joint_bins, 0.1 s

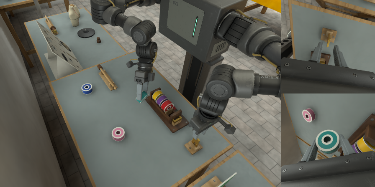R joints 94 -4 -95 109 -71 -29 79, 457 119 128, 39 38 -84, -74 -41 -53, 57. L joints 118 64 -123 130 -77 5 59, 382 404 117, -1 -1 -100, 100 -6 -1, 30. Torso joints 745. Camera 796 591 795, -38 -54 -75, -82 58 0

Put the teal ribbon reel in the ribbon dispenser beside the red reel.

121 123 136 122 131 135 147 119 128 127 128 128 128 128 129 71 128
